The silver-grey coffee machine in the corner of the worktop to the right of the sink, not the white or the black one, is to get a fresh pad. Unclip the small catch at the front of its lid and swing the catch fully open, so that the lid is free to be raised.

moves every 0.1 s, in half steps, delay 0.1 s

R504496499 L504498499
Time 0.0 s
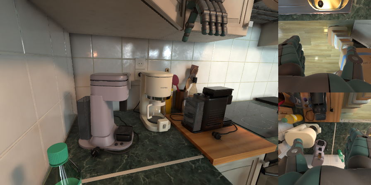C514 R565468405499600500527500404156t500404681i543593684m514593684r486593684l457593684e642430397 L646495196499600500474500596156t500597680i543407683m514407683r486407683l457407683e729434185

Rt500494496
Rt500509503
R504498499t500521507
Rt500525508
Rt500522506
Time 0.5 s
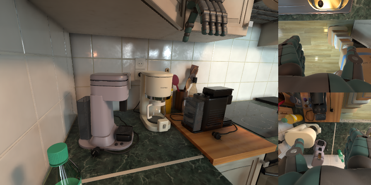C514 R565468405499600500527500404154t500413684i543593684m514593684r486593684l457593684e642430397 L646495196500600500474500596156t500597680i543407683m514407683r486407683l457407683e729433186

Rt500518503
Rt500515502
Rt500513501
Rt500512500
Rt500511499
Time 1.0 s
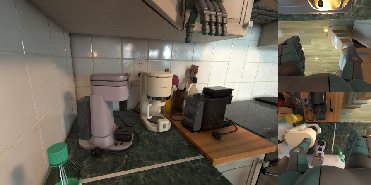C514 R565468405499600500527500404131t500436688i543593684m514593684r486593684l457593684e642430397 L646495196500600500474500596156t500597680i543407683m514407683r486407683l457407683e729433186

Rt500510499
Rt500510498
Rt500510498
Rt500510497
Rt500510497
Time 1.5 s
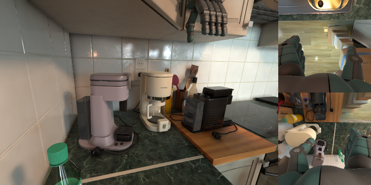C514 R565468405499600500527500404116t500450686i543593684m514593684r486593684l457593684e642430397 L646495196500600500474500596156t500597680i543407683m514407683r486407683l457407683e729433186

R506494497t500510496
R509494497t500510496
Rt500508496
hold
hold
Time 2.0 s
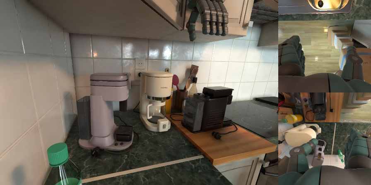C514 R565468405499600500527500404103t500464681i543593684m514593684r486593684l457593684e643430398 L646495196500600500474500596156t500597680i543407683m514407683r486407683l457407683e729433186

R504508502503496506500
R504522507503492511500
R503536509505486517500
R498548504508482520500
R490554496511480523500
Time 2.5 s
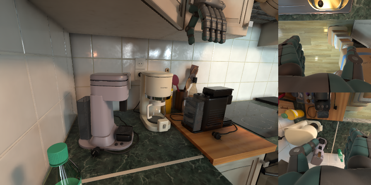C514 R565473406492600503532505405101t500465680i543593684m514593684r486593684l457593684e648434406 L646495196500600500474500596156t500597680i543407683m514407683r486407683l457407683e729434185

R482552490512478522500
R472550485514476520500
R465548484515476522500
R458542485518478522500e442616552
R451538486519480520500e450582526
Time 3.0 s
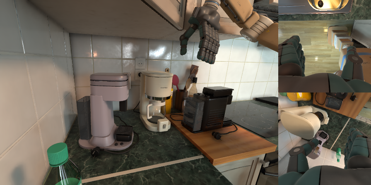C514 R556489404467594512549528418101t500465680i543593684m514593684r486593684l457593684e647458427 L646495196500600500474500596156t500597680i543407683m514407683r486407683l457407683e728433186

R448536489519480517500e452572513
R445534489521478516500e432596507
R437530489524478516500
R428530485524478516500
R423530480525480515500
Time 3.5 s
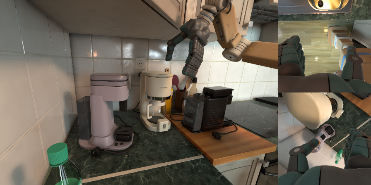C514 R538498401449583521558552437102t500465680i543593684m514593684r486593684l457593684e630483430 L646495196499600500474500596156t500597680i543407683m514407683r486407683l457407683e729434185

R421528475527480513500
R419526470525480512500
R419528470525482512500
R427528473524486510500
R441524479522490509500
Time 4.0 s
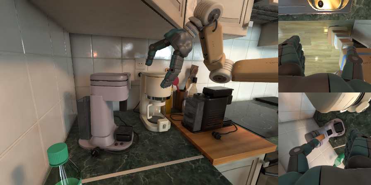C514 R514506394436571528560570462102t500465680i543593684m514593684r486593684l457593684e607511416 L646495196499600500474500596156t500597680i543407683m514407683r486407683l457407683e729434185

R455518485517494506500
R469514491513496505500
R486508497
R500502500
hold
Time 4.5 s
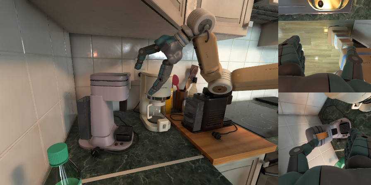C514 R504510391432565533559576473102t500465680i543593684m514593684r486593684l457593684e599523405 L646495196499600500474500596156t500597680i543407683m514407683r486407683l457407683e729434185

hold
hold
hold
R501496501
hold
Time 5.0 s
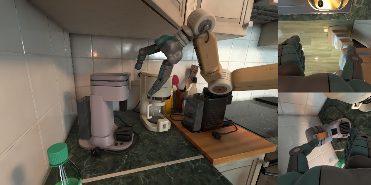C514 R504510391432565533559576473102t500465680i543593684m514593684r486593684l457593684e600523405 L646495196500600500474500596156t500597680i543407683m514407683r486407683l457407683e729434185

hold
hold
R489498505501496504500
R469502511503492506500
R449504516504488507500
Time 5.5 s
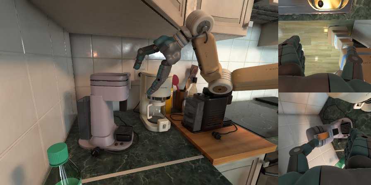C514 R502510392430563532558577475102t500465680i543593684m514593684r486593684l457593684e600523405 L646495196499600500474500596156t500597680i543407683m514407683r486407683l457407683e729434185

R436506517504484510500
R435508515504486510500
R442510511503490509500
R459510506503494506500
R476510501
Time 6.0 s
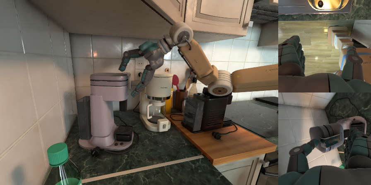C514 R485513396423558526556581483102t500465680i543593684m514593684r486593684l457593684e599524403 L646495196499600500474500596156t500597680i543407683m514407683r486407683l457407683e729434185

R492506497
hold
hold
hold
R503494500
